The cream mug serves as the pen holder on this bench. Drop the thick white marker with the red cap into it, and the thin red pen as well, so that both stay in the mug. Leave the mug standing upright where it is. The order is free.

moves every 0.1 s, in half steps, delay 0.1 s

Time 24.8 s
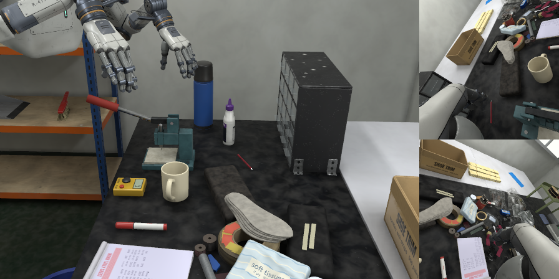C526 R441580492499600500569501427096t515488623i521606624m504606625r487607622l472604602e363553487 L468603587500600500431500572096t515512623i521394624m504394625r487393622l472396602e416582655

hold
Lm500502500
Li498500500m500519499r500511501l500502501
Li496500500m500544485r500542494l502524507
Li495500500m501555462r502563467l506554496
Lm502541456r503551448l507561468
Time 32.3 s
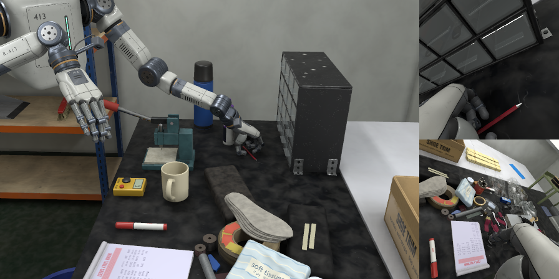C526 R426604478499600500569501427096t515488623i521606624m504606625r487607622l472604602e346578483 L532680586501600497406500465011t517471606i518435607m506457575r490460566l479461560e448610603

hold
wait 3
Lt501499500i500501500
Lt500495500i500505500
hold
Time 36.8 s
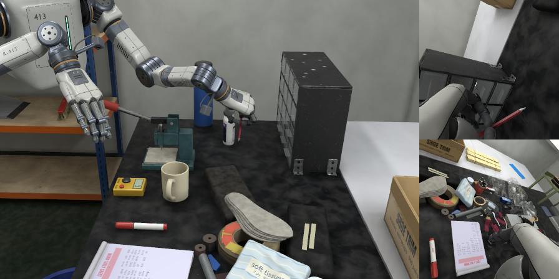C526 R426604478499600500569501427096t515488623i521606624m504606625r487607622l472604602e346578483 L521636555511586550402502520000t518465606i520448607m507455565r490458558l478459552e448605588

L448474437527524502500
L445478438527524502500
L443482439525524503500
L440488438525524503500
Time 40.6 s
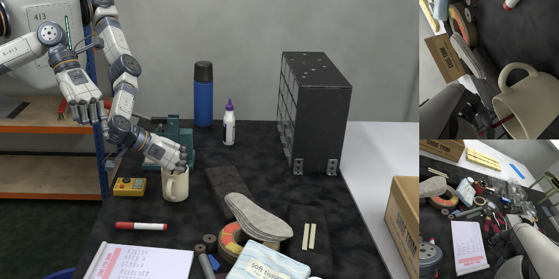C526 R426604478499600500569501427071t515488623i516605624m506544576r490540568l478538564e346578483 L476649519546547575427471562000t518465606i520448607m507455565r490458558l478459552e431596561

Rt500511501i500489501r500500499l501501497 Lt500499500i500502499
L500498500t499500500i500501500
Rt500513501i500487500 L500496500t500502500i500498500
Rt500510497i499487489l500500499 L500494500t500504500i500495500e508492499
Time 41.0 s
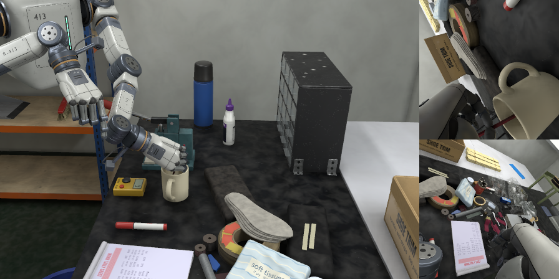C526 R426605478499600500569501427056t515498624i516595625m507544575r490540566l479539560e346578483 L476649519546547575427471562000t518465606i519448608m507455565r490458558l478459552e431596561

Rt500511490i500486484 L500494500t500509500i499486500m500501502r500500502l500500502e510490498
Rt501513483i501489485 L500492500t500505500i498488500m500501505r500501504l500500503e511494500
Ri502491492 L499484498m500500506l500501503e513492499
Rt501510491i501497497 L498470494m500500506r500500504l500500503e516486498
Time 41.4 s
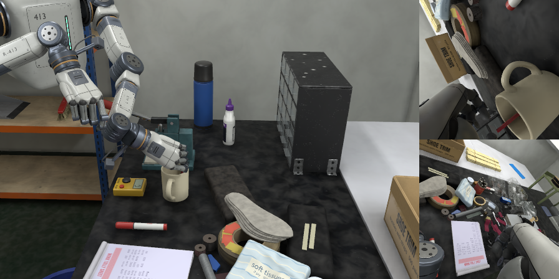C526 R426605478499600500569501427032t516514612i516577609m507544575r490540566l479539560e346578483 L476647519546547575427471562011t518472606i518436607m507456569r490459561l478459555e433595561

Rt500503497i501496499 L506452498e533480506
Rt500503499i500498500 L517438510497500503500r500500502l500500502e557480524
Rm500500499 L532432526489498509500t500500501r500500502
Rt500509498i501492497m500500497r500500498l500500498 L542436539477496514500m500500501
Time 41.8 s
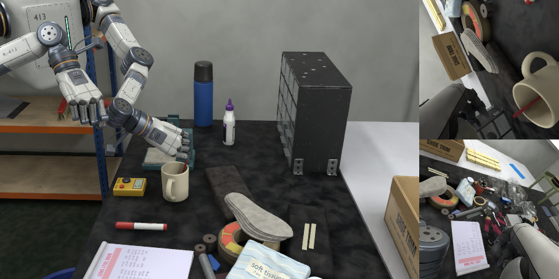C526 R426605478499600500569501427024t517519607i517572607m507544575r490540566l479539560e346578483 L478636520546549574428471563011t518472606i517434607m507456573r490459564l478460558e441591564

Rt500502499i500497499m500500499r500500499l501500500 L549440547470496517500r500500501l501500501
Rt500507498i501493498m500500498r500501498l500500499 L551446551467498520500r500501501
R509510501500506500500t500498501i499504502m500500502r500500501l500500501 L552452554467498520500
R525526503501514497500 L556454557467498520500l500501501
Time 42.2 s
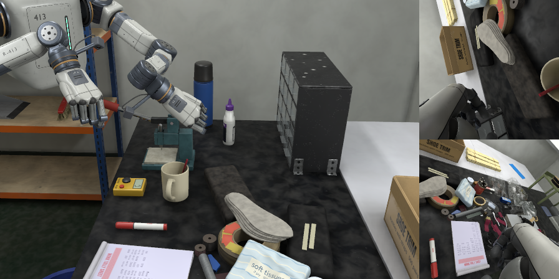C526 R427605478499600500568501427014t516525605i518566606m507544573r490540565l479539559e346578483 L488624530536570561430477568011t518472607i517434607m507456574r490459565l478460559e457589581

R538548504502524495500t500496501 L556458557469496519500
R545570503502532495500 L558460558468496517500
R540586503502536495500i500501500 L552464554470498517500l501500500
R532592504501538493500 L545470547474498515500e514482572
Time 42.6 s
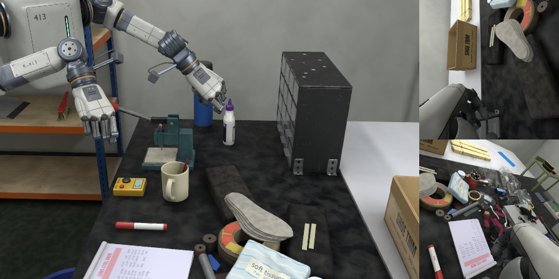C526 R435617479502600502553500415020t516522606i517571608m507544575r490540566l478539559e353583486 L500616542525587542431485571011t518472607i517434607m507456574r490460566l478461559e466587601

R523592504501538491500 L533480534481498512500
R518596501501538493500 L525484524486498508500
R513596501501538493500e525538535 L515492516
R509596501501536493500e524534538 L507498508496500502500
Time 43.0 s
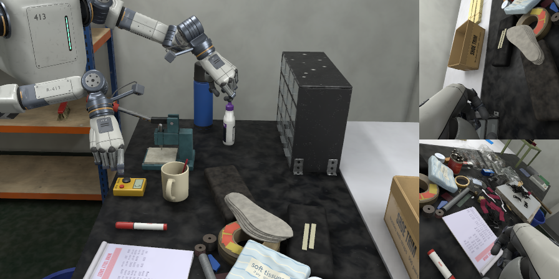C526 R440637479508600501527499404021t516522606i517572608m507544575r490540566l478539559e361593493 L507611548517594530431490572011t518472607i517434607m507456574r490460566l479461559e468584613

R506598500501538493500e526534541 L501500502
R504598500501538493500
R503592501501530493500
R503580501500516496500
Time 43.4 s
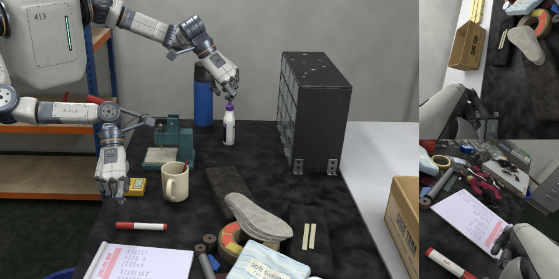C526 R441658480513599500499500400021t516522606i517572608m507544575r490540566l478539559e367600502 L507611549517594529432490572011t518472607i517434607m507456574r490460566l479461559e467584615

R502564499
R500546500
R500526500500500500500
R500510500
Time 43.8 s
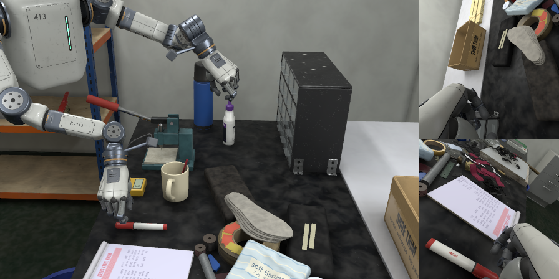C526 R442671480514599499495500400021t516522606i517572608m507544575r490540566l478539559e370604509 L507611549517594529432490572011t518472607i517434607m507456574r490460566l479461559e468584615

R500502500
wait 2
R500502500
R502504499500498500500
R504506498500496500500
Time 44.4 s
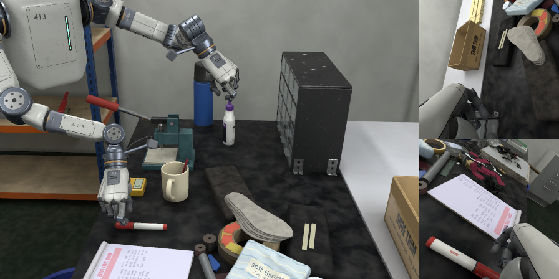C526 R442672480514599499495500400021t516522606i517572608m507544575r490540566l478539559e371604510 L507611549517594529432490572011t518472607i517434607m507456574r490460566l479461559e468584615

R506506498500496500500
R506506500500496500500
R506506498
R504506498500498500500
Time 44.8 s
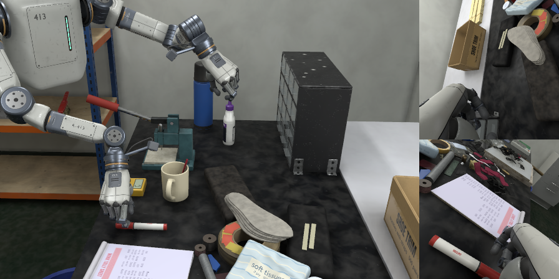C526 R443673479514599500498500400021t516522606i517572608m507544575r490540566l478539559e371604510 L507611549517594529432490572011t518472607i517434607m507456574r490460566l479461559e468584615

R502508499
R500510500
R500510500
R500510500
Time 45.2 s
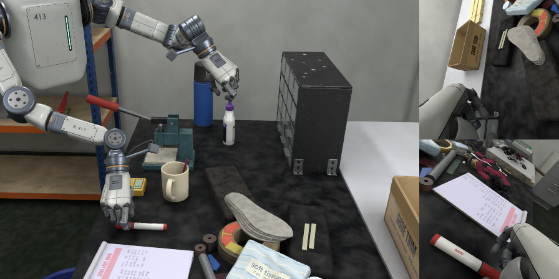C526 R443675479514599500499500400021t516522606i517572608m507544575r490540566l478539559e372604511 L507611549517594529432490572011t518472607i517434607m507456574r490460566l479461559e468584615

R500512500
R500512500
R500510500
R500510500
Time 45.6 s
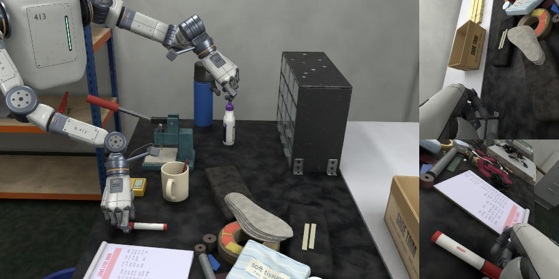C526 R443677479514599500499500400021t516522606i517572608m507544575r490540566l478539559e374604513 L507611549517594529432490572011t518472607i517434607m507456574r490460566l479461559e468584615

R500510500
R500510500
R500510500
R500512500
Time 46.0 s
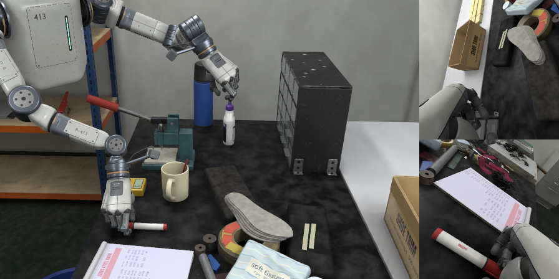C526 R443680479514599500499500400021t516522606i517572608m507544575r490540566l478539559e375604514 L507611549517594529432490572011t518472607i517434607m507456574r490460566l479461559e468584615

R500512500
R501498502
R499496503m499500502
Rm499499501
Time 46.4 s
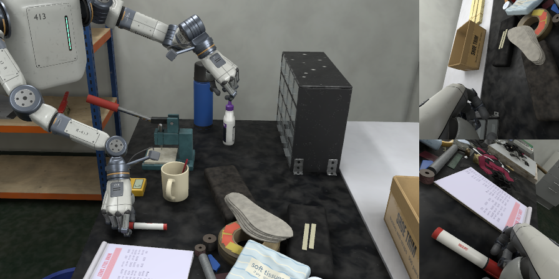C526 R443680479514599500499500400021t516522606i517572608m507544574r490540566l478539559e375604514 L507611549517594529432490572011t518472607i517434607m507456574r490460566l479461559e468584615

hold
hold
hold
Rm501500500
Rt501505500i501495500
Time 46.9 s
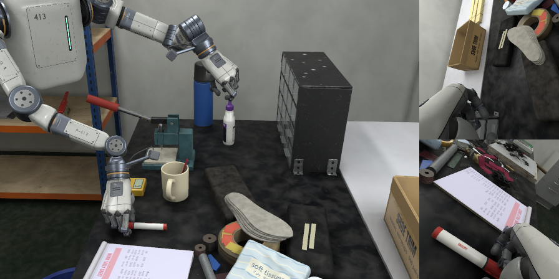C526 R443680479514599500499500400020t516522606i517572608m506543574r490540566l478539559e375604514 L507611549517594529432490572011t518472607i517434607m507456574r490460566l479461559e468584615

hold
Ri500495500
Ri500495500
Rt500501500i500495500
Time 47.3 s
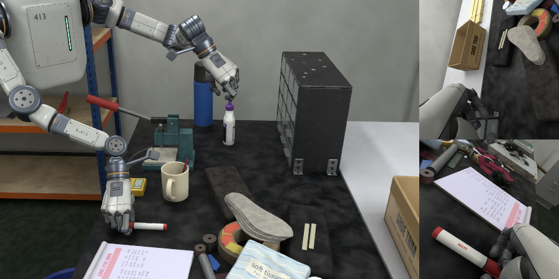C526 R443680479514599500499500400014t517526606i517567608m507543574r490540566l478539559e375604514 L507611549517594529432490572011t518472607i517434607m507456574r490460566l479461559e468584615

Rt500502500i501495500
Rt500503500i501495500
Ri501495500
Rt500499500i500499500
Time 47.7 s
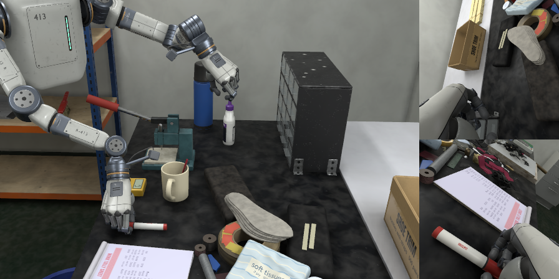C526 R443680479514599500499500400009t517528606i518561608m507543574r490540566l478539559e375604514 L507611549517594529432490572011t518472607i517434607m507456574r490460566l479461559e468584615

Rt500502499i500498499m500500499
Rt500505498i500496497m500500497r500500497l501500498
Rt501506498i501495497
Rm500500497r500500497l501500497
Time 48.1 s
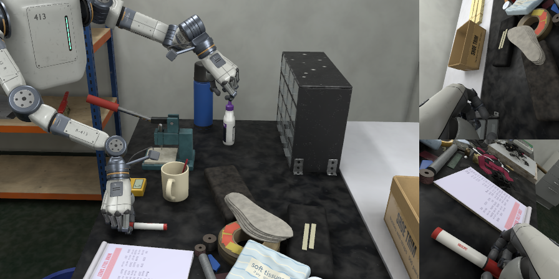C526 R443680479514599500499500400007t517529606i518560608m507543573r490540565l479539559e375604514 L507611549517594529432490572011t518472607i517434607m507456574r490460566l479461559e468584615

Rt500505498i501493497m500500497r500500497l501500497
Rm500500497r500500497
Rm500500497r500500497l500500498
Rm500500497r500500497l500500498
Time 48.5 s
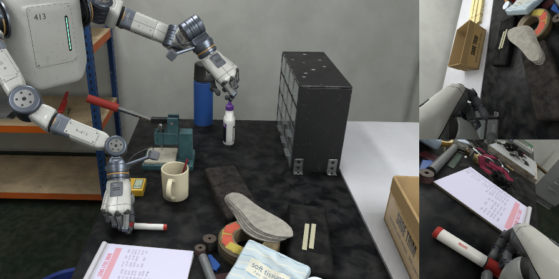C526 R443680479514599500499500400006t518531606i518561608m507543569r490540561l479539555e375604514 L507611549517594529432490572011t518472607i517434607m507456574r490460566l479461559e468584615

R500498500
R500490500m500500497r500501498l500501498
R500478500
R500462500500498500500
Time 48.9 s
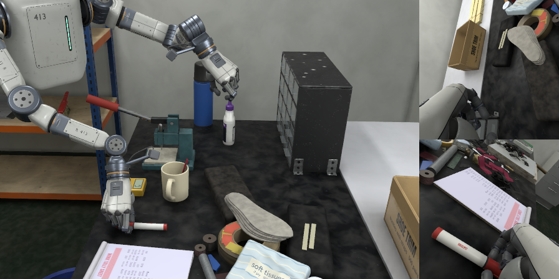C526 R443679479514599500499500400005t518531606i518561608m507543566r490540558l479539553e374604514 L507611549517594529432490572011t518472607i517434607m507456574r490460566l479461559e468584615

R500452500497494503500m500501498r500501499l500501499
R501454502490486508500
R503456503486478512500
R504456505484474513500m500501500r499501499l500501499
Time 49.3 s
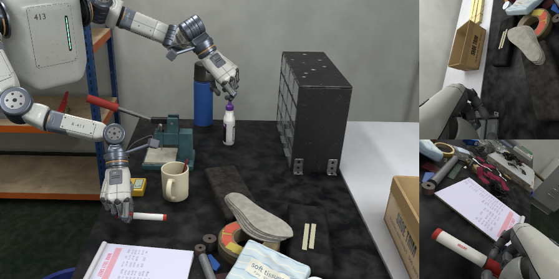C526 R443670479511599497504497400006t518531606i518561608m507544563r490541557l478541552e371604509 L507611549517594529432490572011t518472607i517434607m507456574r490460566l479461559e468584615

R504454505482472514500
R507454506483470516500
R507454508483472516500r500501499e498480479
R510454509482472514500
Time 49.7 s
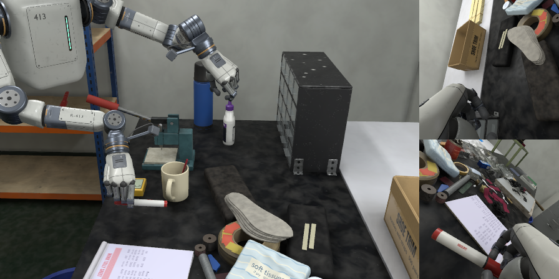C526 R444660480502599486526486404006t518531606i518561608m507545563r490542556l478542551e369602506 L507611549517594529432490572011t518472607i517434607m507456574r490460566l479461559e468584615

R510454509482472514500
R511454511482470514500
R512454513482470514500
R512456513483472516500
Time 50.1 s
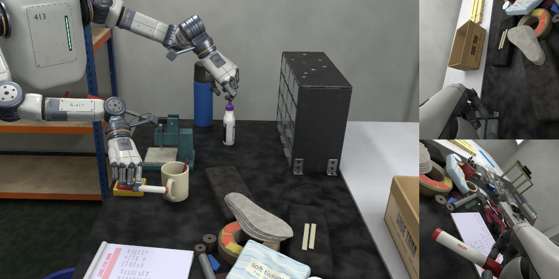C526 R446650481497596472547477415006t518531606i518561608m507545563r490543556l478542551e369598502 L507611549517594529432490572011t518472607i517434607m507456574r490460566l479461559e468584615

R514456514483472516500
R517458515482472514500
R518460517482472514500
R518460518482472514500e513472488
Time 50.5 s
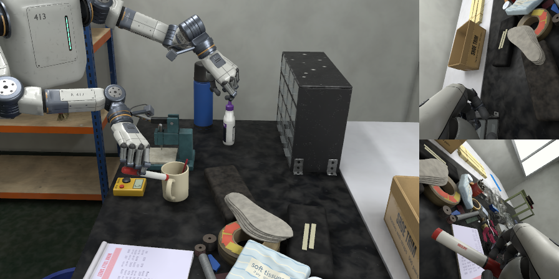C526 R449640484494591458567473431006t518531606i518561608m507545563r490543556l478542551e370593499 L507611549517594529432490572011t518472607i517434607m507456574r490460566l479461559e468584615

R519462520482470514500
R521462520482470514500
R522464521483472516500
R524464523483472516500
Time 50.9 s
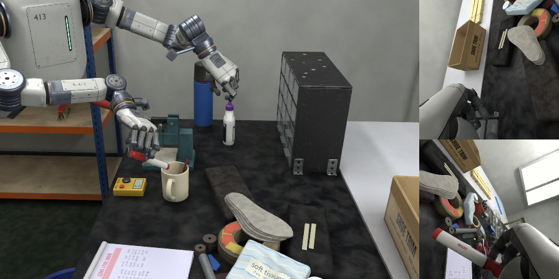C526 R453631487495583445583473451006t518531606i518561608m507545563r490543556l478542551e373588497 L507611549517594529432490572011t518472607i517434607m507456574r490460566l479461559e468584615

R527468524482472514500
R528472525482472514500
R528474527482472514500
R530476527482470514500
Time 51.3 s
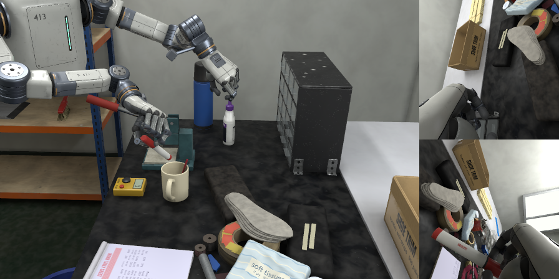C526 R459624492499575434594478473006t518531606i518561608m507545563r490543556l478542551e377583497 L507611549517594529432490572011t518472607i517434607m507456574r490460566l479461559e468584615

R531480528482470514500
R532486530482472514500e523476510
R534494531482472514500
R534504529482472514500
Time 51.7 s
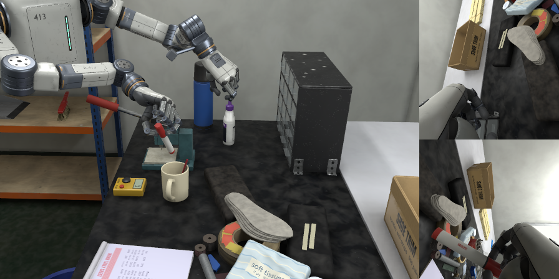C526 R466619498507565424599486497006t518531606i518561608m507545563r490543556l478542551e381578499 L507611548517594529432490572011t518472607i517434607m507456574r490460566l479461559e468584615

R530514527484472513500
R522522521487476512500
R514526514489482509500
R507528508493488505500
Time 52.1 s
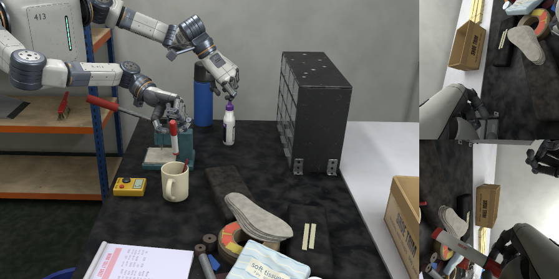C526 R472621503516557419598497518006t518531606i518561608m507545563r490543556l478542551e385577502 L507611549517594529432490572011t518472607i517434607m507456574r490460566l479461559e468584615

R503524503
R500514500
R500504500500500500500
hold
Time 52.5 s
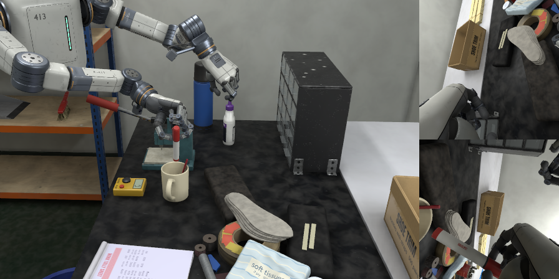C526 R474626504520554418597500523006t518531606i518561608m507545563r490543556l478542551e385579503 L507611549517594529432490572011t518472607i517434607m507456574r490460566l479461559e468584615

hold
R499514503
R498532505
R497548510
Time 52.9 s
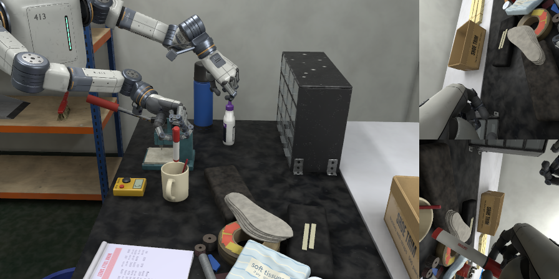C526 R474627504519554418597500523006t518531606i518561608m507545563r490543556l478542551e385580504 L507611549517594529432490572011t518472607i517434607m507456574r490460566l479461559e468584615

R498556512
R497562514e493548526
R496560512e487558531
R496552512e487554531
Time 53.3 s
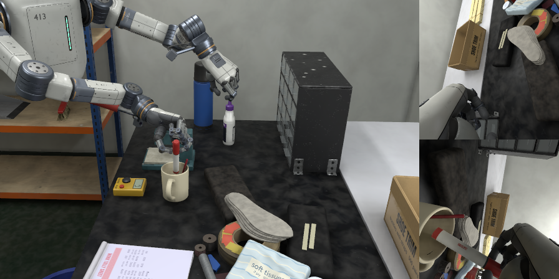C526 R473639507519554418597500523006t518531606i518561608m507545563r490543556l478542551e385587508 L507611549517594529432490572011t518472607i517434607m507456574r490460566l479461559e468584615

R497542510e489540526
R499532507e493530520
R500522504e495520515
Re497510508
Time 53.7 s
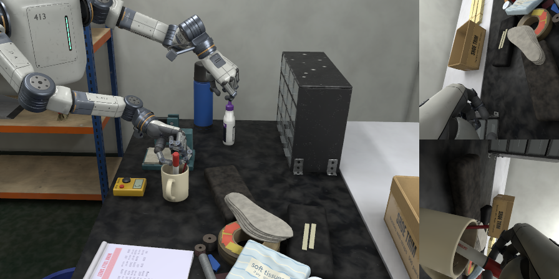C526 R472648509519554418597500523006t518531606i518561608m507545563r490543556l478542551e383597514 L507611549517594529432490572011t518472607i517434607m507456574r490460566l479461559e468584615

hold
hold
hold
Rt500502499i501496498
R500496500t499500500i500499500e496506502
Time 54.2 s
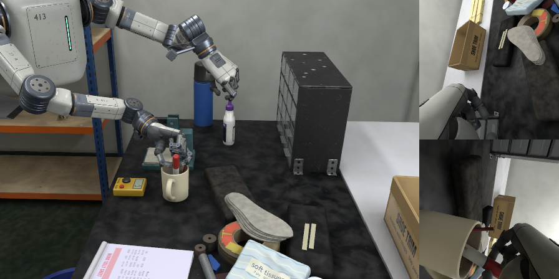C526 R472650509519554418597500523006t518531606i518561608m507545563r490543556l478542551e382598515 L507611549517594529432490572011t518472607i517434607m507456574r490460566l479461559e468584615

R500494500t500498500i500502500e493510503
R500494500t500495501i500504500e494508502
R500494500t499489499i499511499m500499503r500499502l500499501e498502501
R500490500t499489500i498512499m500499507r500498506l501497503e499498498
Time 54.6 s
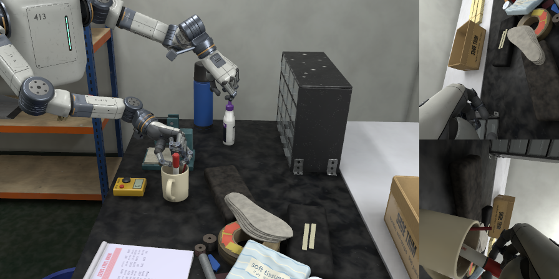C526 R472649509519554418597500523010t517529607i518563608m507545563r490543556l478542551e381599515 L507611549517594529432490572011t518472607i517434607m507456574r490460566l479461559e468584615

R496482506t499494500i499507499m500498507r500499505l500499504
R491470510t500499500m499500506r500499503l500499503
R482452509m499500504r500500502l500501504
R471440503m500500503r500500502l501499504
